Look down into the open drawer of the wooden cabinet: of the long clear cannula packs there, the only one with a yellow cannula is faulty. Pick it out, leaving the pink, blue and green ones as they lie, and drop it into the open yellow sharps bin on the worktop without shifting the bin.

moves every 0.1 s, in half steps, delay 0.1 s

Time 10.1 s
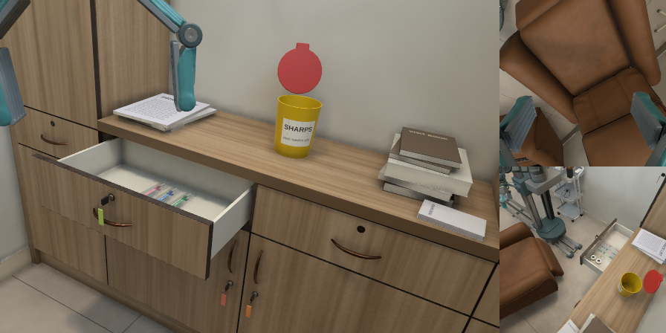C525 R479522313514599492596489525096e449477314

hold
B504500500
B515500500
B530500500
B545500500
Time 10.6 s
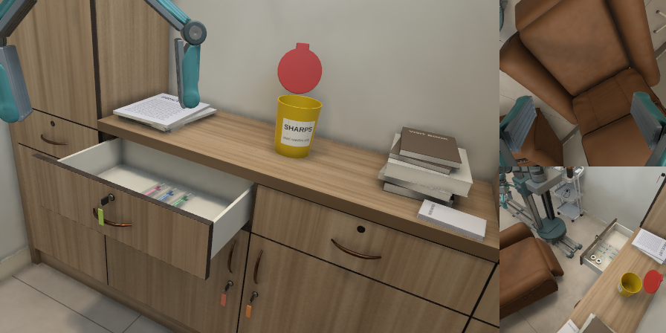C525 R481522317514599492596489525096e452477318

B555500500
B562500499
B564500499
B562500499
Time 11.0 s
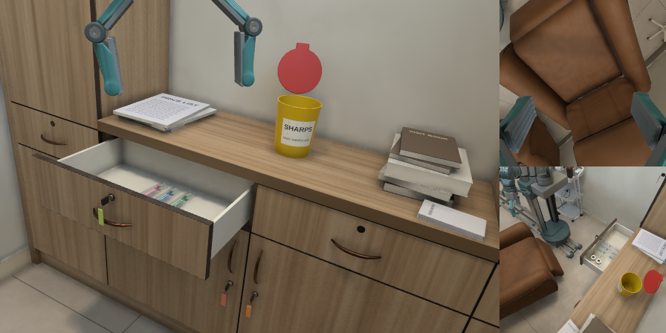C525 R492522339514599492596489525096e462477340

B556500500
B546500500
B532500500
B517500500
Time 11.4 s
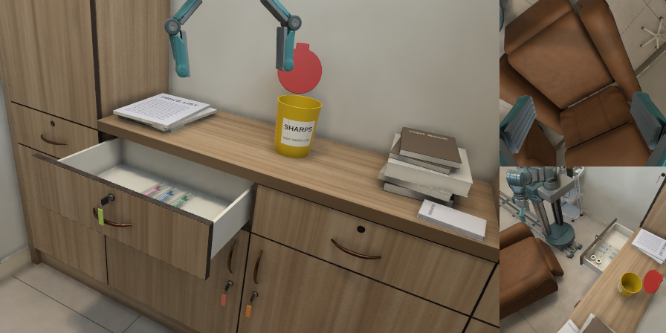C525 R501522357513599491596489525096e471477358

hold
hold
hold
hold
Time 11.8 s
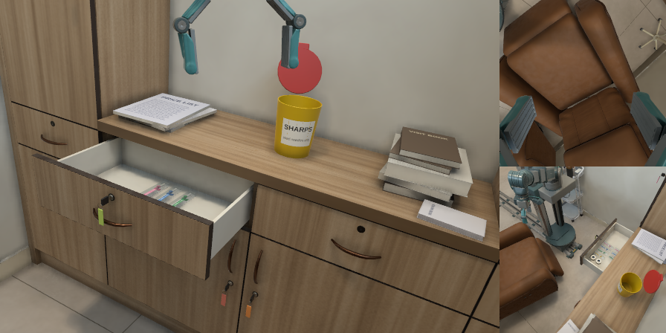C525 R501522357514599492596489524096e472477359

hold
hold
R500502502
R496516519500504500500
R491536539500508502500
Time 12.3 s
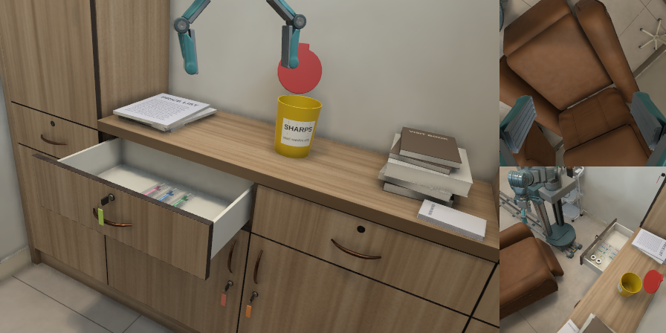C525 R501522358514599492596489524096e472477359

R482560568499512504500
R478580587499516504494
R475592601499518504500
R474594607499518504488
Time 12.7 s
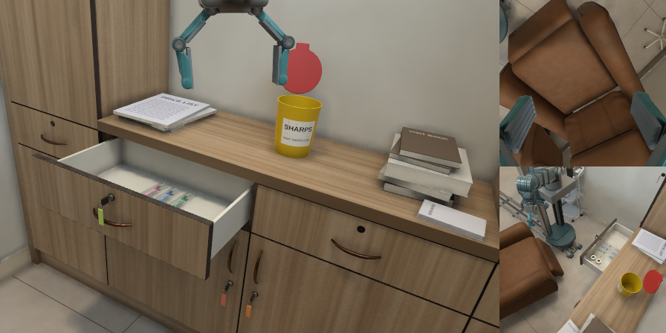C525 R499532369511599490598491518096e470487370

R474594607497518505500
R474596607497518505490
R474596607497518505500
R474596607499518504492
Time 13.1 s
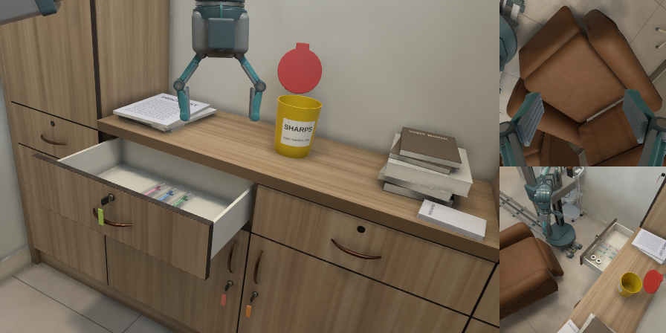C525 R494548386507599487600494507078e468501387

R474594607499518504500
R475594607499520504492
R475594609499520504500
R475594609497520503493
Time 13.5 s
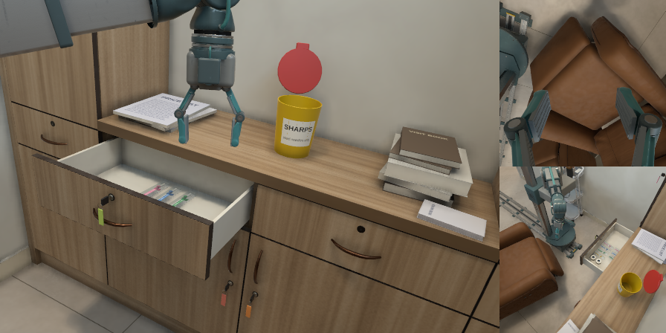C525 R490564403504599485600496497065e466514402

R475594609497518503500
R474594607497518503493
R474594607497518503500
R474594607497520503492
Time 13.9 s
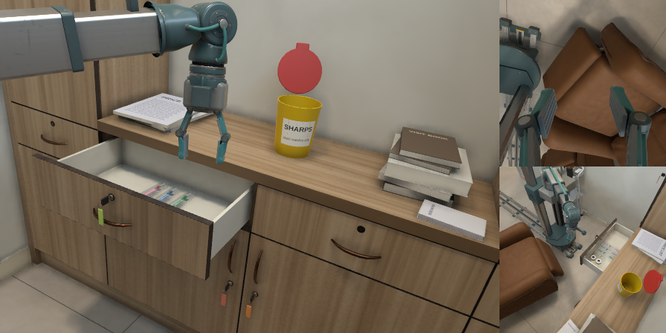C525 R486579421500598483599498486052e465527419

R474594607497520503500
R474596605497520505493
R474598605497520505500
R472598602497518503500
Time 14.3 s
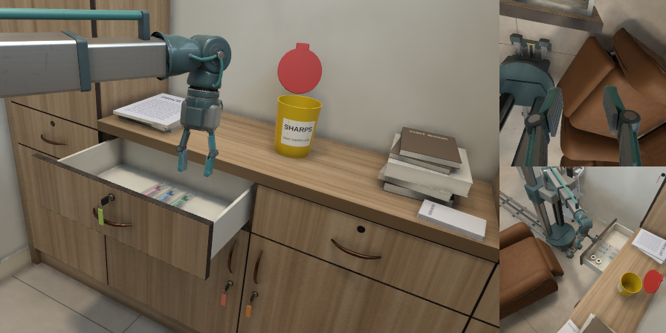C525 R481595439496598481597499475040e465541436

R469600602495518503500
R468602597495518503500
R466606595495518503500
R465608590495518503500
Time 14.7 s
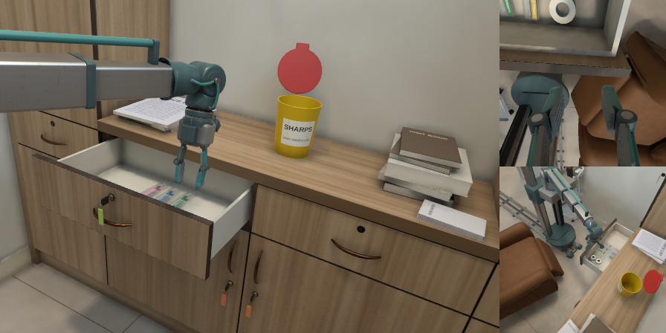C525 R476611455492597478594500465040e463556452

R462612584495518503500
R461612579498516502500
R464604570498514502500
R466594560498510502500
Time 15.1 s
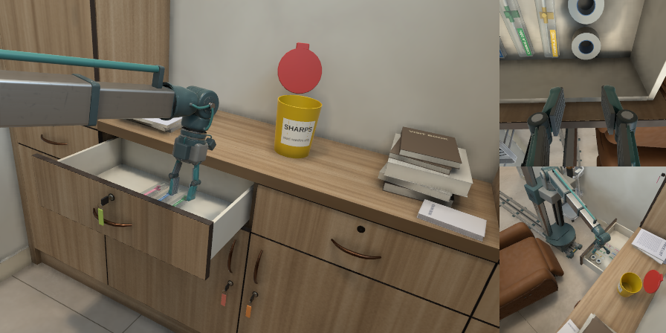C525 R470630469488596476590500456040e460572465

R471578547498508502500
R475564535498506502500
R482548525
R486534517500504500500
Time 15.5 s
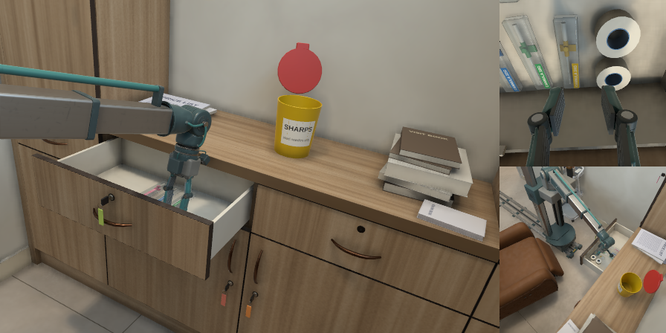C525 R465643477487596475588500452040e458583472

R491520510
hold
hold
hold
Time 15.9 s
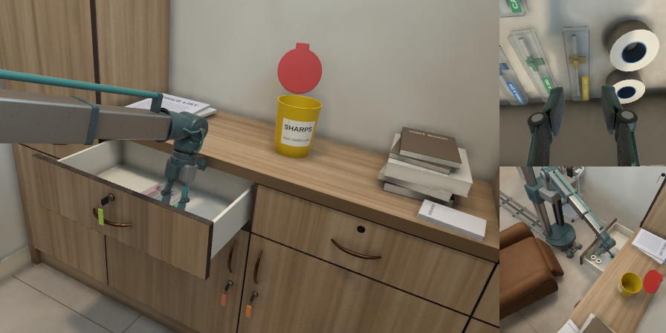C525 R464646478486596476587500450040e457585473

R499518504
R500536508
R499554512500502500500
R501556513
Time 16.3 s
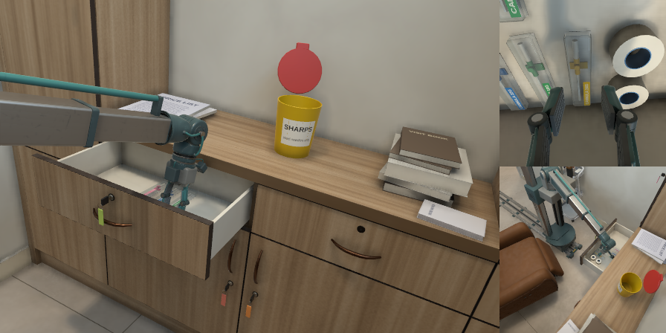C525 R464651479486596476587500450040e457589474

R500550508
R502538502
R500522500
hold
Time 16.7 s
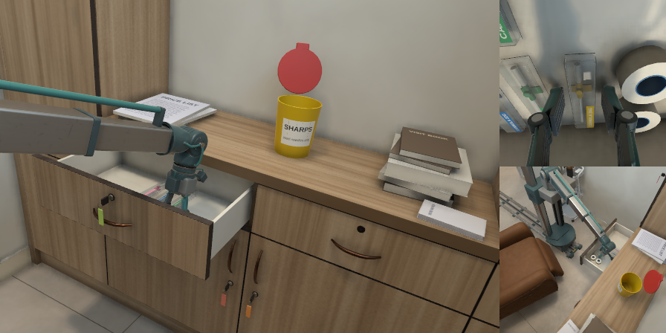C525 R464658480486596476586500450040e457595476

R500504500
hold
R500500500500500500479
R500500500
hold
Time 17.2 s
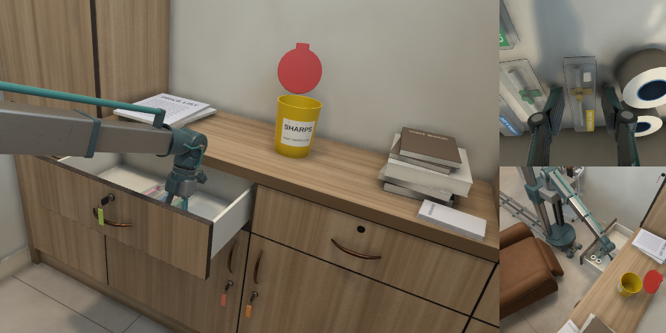C525 R464658480486596476586500450035e457595475

hold
hold
hold
hold
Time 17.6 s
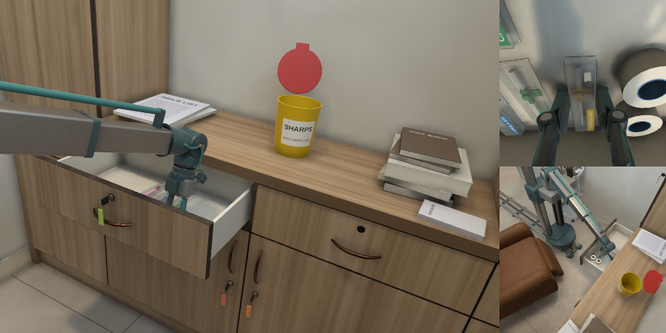C525 R464658480486596476586500450027e457595475

R500502500500500500490
hold
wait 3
R504486501
R507468504502500498500
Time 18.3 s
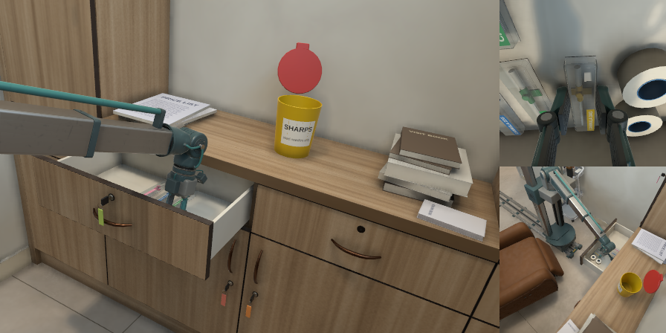C525 R464658480486596476586500450027e457595475

R515442506505502497500
R523420507508502492500
R535398510514504485500
R544384514519506480500
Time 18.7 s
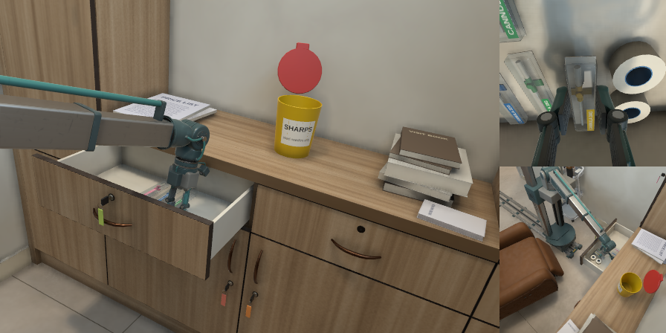C525 R467649481488597479586499449027e458585474

R551374518524506477500
R555372519524508477500
R561374522523506479500
R564376525521506480500
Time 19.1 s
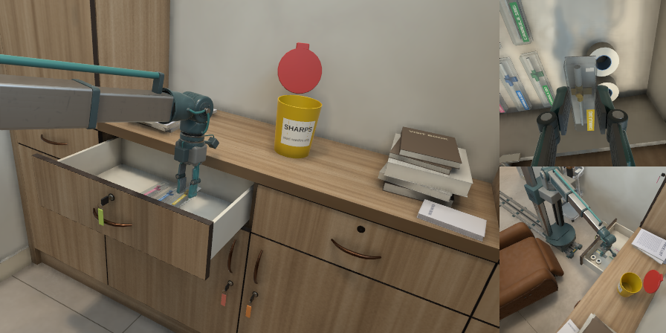C525 R475628484500600491584495445027e460565470

R568378528521506482500
R569380532521506482500
R572382535521506482500
R573384539521506482500
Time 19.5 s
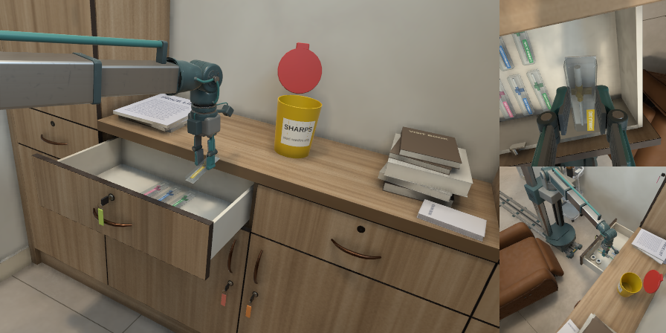C525 R486608489510599503581494442027e464548468

R577388542521506482500
R578390545521506482500
R581392547520504484500
R583394552520504484500
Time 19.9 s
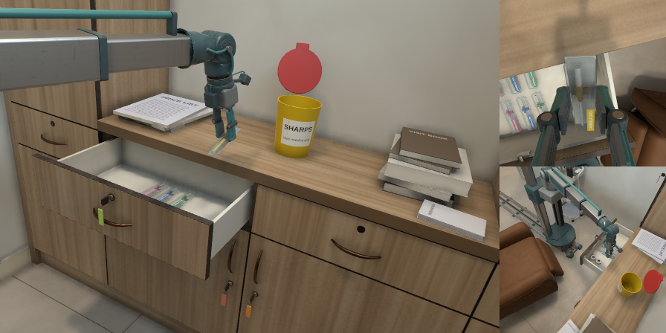C525 R498590496520597514578493438027e471533470

R584398556520504484500
R585400558522506483500
R586406563522506483500
R590408566524506483500
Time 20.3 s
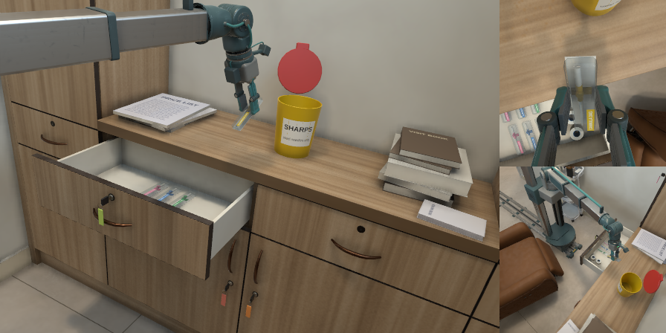C525 R512573505529593524576493436027e480521474

R593416570524506483500
R596422573524506483500
R599434580524504483500
R602450583527504482500
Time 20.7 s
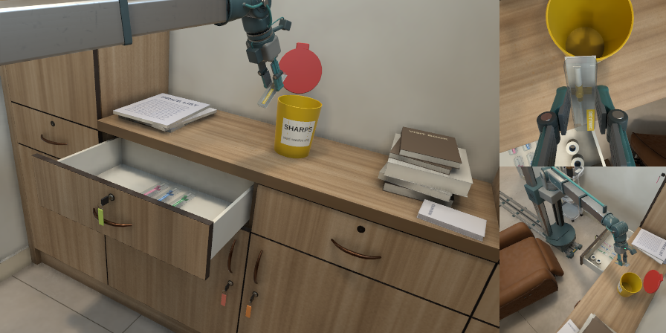C525 R527559516538586535573495432027e490512480

R600486584529504480500
R591522578529506480500
R565560556524504485500
R538580531517504489500
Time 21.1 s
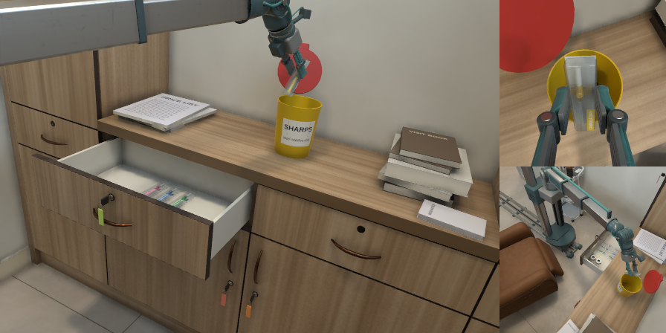C525 R543557530547575546571498430027e499518487

R514582509
R500574498
R495558495
R495542495
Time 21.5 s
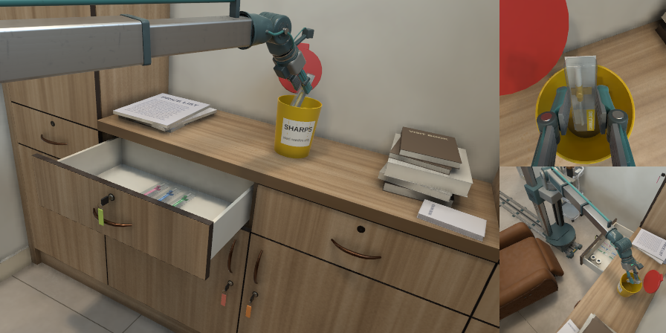C525 R546569532550571550570500429027e500531486

R497524495
hold
hold
hold
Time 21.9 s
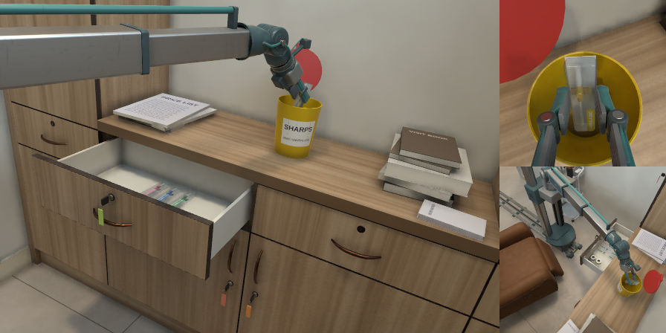C525 R546574532550571550570500429027e499534486

hold
hold
R500500500500500500533
hold
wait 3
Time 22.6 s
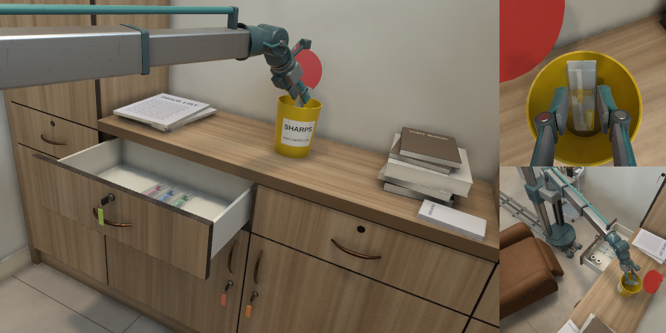C525 R546574532550571550570500429041e499534486

hold
hold
hold
R497490497
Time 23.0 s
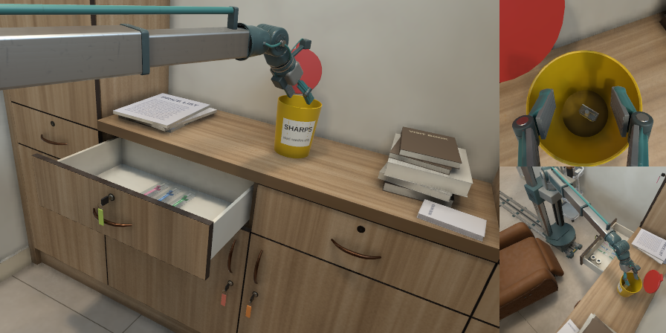C525 R545574532550571550570500429060e499534486

R490472491
R480446481500500500536
R468420470
R456406457
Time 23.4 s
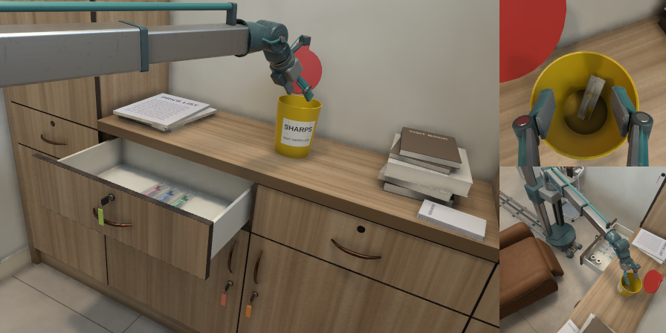C525 R544569530550571550570500429064e497528484

R446400449
R445410446
R450424452
R461448462
